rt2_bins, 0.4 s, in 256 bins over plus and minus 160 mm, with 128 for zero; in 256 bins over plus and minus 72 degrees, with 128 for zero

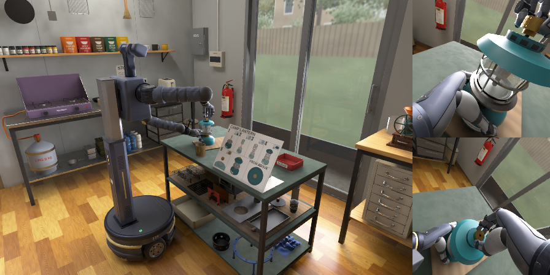R 568 -131 963, 0 0 -100, 88 47 0, 20, tips 14 27 124, 21 63 125, 4 61 126, -13 57 122, -28 58 109. L 563 -125 787, 43 -70 -57, -85 -53 1, 96, tips 15 20 119, 21 -111 121, 4 -113 122, -12 -111 120, -28 -102 103. Base. Camera -606 -1650 1503, 57 74 -35, 79 -61 -1

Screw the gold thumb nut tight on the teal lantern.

0 130 127 128 128 128 53 243 128 128 128 128 128 128 128 128 128 128 128 128 128 128 128 128 128 128 128 128 128 0 128 128 128 128 128 128 128 128 128 128 129 128 128 128 128 128 128 128
